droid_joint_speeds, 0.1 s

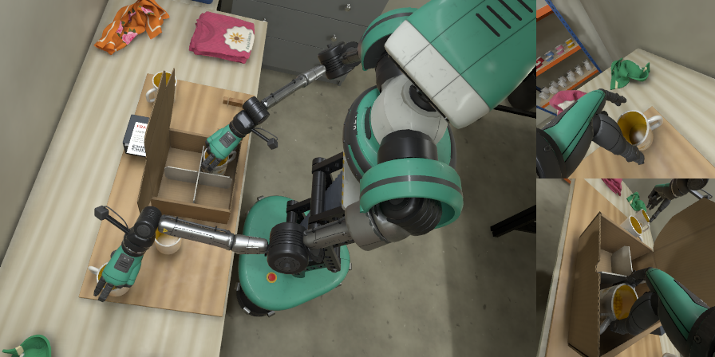R joints 15 32 -48 108 24 -55 -9, 406 -50 106, 20 -14 -97, 55 83 -1, 70, tips 16 3 125, 24 87 126, 7 88 125, -10 43 56, -22 42 51. L joints 36 12 -12 58 -19 -74 91, 615 353 135, 25 -5 -97, -22 -98 -1, 96, tips 15 12 123, 24 -104 125, 6 -106 125, -10 -40 66, -22 -39 59. Torso joints 430. Base. Camera 394 569 1242, -12 -45 -88, -98 -11 19

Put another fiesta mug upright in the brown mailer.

[0.00, 0.00, 0.00, 0.00, 0.00, 0.00, 0.00, 0.43, -0.006, -0.080, 0.030, 0.004, 0.036, 0.006, 0.000, 0.040, 0.010, 0.000, 0.000, 0.000, 0.000, 0.000, 0.000, 0.04, -0.03, -0.02, -0.23, -0.04, 0.16, 0.08, 0.00, 0.000, -0.045, 0.005, 0.001, 0.025, -0.002, 0.000, 0.017, -0.002, 0.000, 0.000, 0.000, 0.000, 0.000, 0.000, 0.000, 0.000, 0.000, 0.00]
